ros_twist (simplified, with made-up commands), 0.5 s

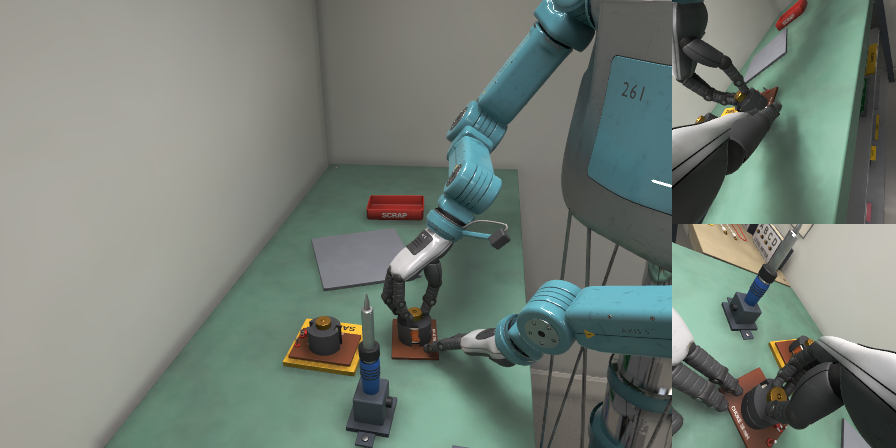R 428 -113 64, -1 0 -100, 100 -7 -1, 16, tips 15 29 124, 22 59 125, 4 61 125. L 381 28 -6, 0 3 -100, -29 96 2, 31, tips 56 -104 74, 27 -143 97, 4 -156 98. Base. Camera 761 544 587, -27 -86 -44, -94 33 -7

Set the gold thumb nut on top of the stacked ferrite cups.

right_twist: {linear: {x: 0.001, y: -0.002, z: 0.005}, angular: {x: 0.00, y: 0.00, z: -1.42}}
right_gripper: {position: 0.001}
right_thumb: {thumb_x: 0.000, thumb_y: 0.000, thumb_z: 0.000}
right_index: {index_x: 0.000, index_y: 0.000, index_z: 0.000}
right_middle: {middle_x: 0.000, middle_y: 0.000, middle_z: 0.000}
left_twist: {linear: {x: 0.000, y: 0.000, z: 0.000}, angular: {x: 0.00, y: 0.00, z: 0.00}}
left_gripper: {position: 0.016}
left_thumb: {thumb_x: 0.000, thumb_y: 0.000, thumb_z: 0.000}
left_index: {index_x: 0.000, index_y: 0.000, index_z: 0.000}
left_middle: {middle_x: 0.000, middle_y: 0.004, middle_z: 0.003}
cmd_vel: {linear: {x: 0.000, y: 0.000}, angular: {z: 0.000}}
